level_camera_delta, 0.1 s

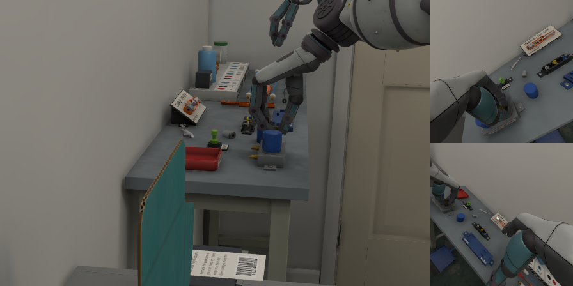R 231 217 1767, 0 100 0, -98 0 -18, 119, tips 21 -14 152, 30 130 154, 6 130 155. L 135 354 1432, 0 100 0, 99 0 -10, 5, tips 21 -42 154, 34 -69 155, 9 -67 155. Base. Camera 418, 1 27 96, 100 -3 0

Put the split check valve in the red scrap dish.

Rt500500500i500500500 L500500500500500500495t501492497i499505498m500505497 B500500500
